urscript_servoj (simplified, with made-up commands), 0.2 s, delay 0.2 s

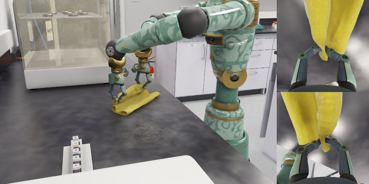R joints 84 -3 -100 75 82 -78 113, 375 112 36, 0 1 -100, 84 -54 0, 0, tips 0 -4 93, 0 6 94. L joints 92 46 -111 76 94 -69 -3, 464 254 36, 0 0 -100, -84 54 0, 0, tips 0 5 93, 0 -4 93. Torso joints 399. Camera 397 1079 355, 0 -94 -33, -100 0 0
right: servoj([1.4609, -0.0548, -1.7378, 1.3100, 1.4321, -1.3671, 1.9639])
right: rq_move(255)
right: set_thumb([0.000, -0.004, 0.093])
right: set_index([0.000, 0.006, 0.094])
left: servoj([1.6136, 0.7980, -1.9334, 1.3257, 1.6461, -1.1995, -0.0511])
left: rq_move(255)
left: set_thumb([0.000, 0.005, 0.093])
left: set_index([0.000, -0.004, 0.093])
set_torso([0.399])

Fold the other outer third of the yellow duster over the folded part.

right: servoj([1.4284, -0.0765, -1.7581, 1.3234, 1.4004, -1.3498, 2.0086])
right: set_thumb([0.000, 0.015, 0.079])
right: set_index([0.000, -0.023, 0.069])
left: servoj([1.5850, 0.8421, -1.9428, 1.3719, 1.6156, -1.1628, -0.0412])
left: set_thumb([0.000, -0.016, 0.078])
left: set_index([0.000, 0.023, 0.070])
